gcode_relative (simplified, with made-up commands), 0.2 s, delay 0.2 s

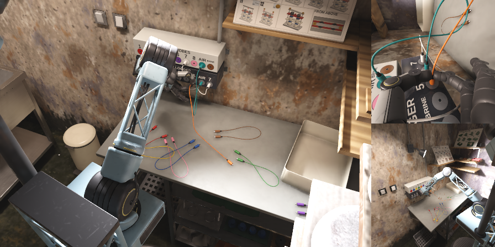R 833 153 240, 49 -79 -38, -7 39 -92, 0, tips 0 -14 157, 30 96 176, 0 10 159, -30 97 175. Base. Camera -249 -486 1239, 59 37 -72, 52 -85 -2

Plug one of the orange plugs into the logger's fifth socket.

G91 G1 X3.7 Y1.2 Z0.5 A0.0 B0.0 C0.0 S0.2
M100 (index) 0.0 -1.0 0.1
M100 (middle) 0.0 -0.8 0.9
M100 (base) -0.3 0.0 0.0
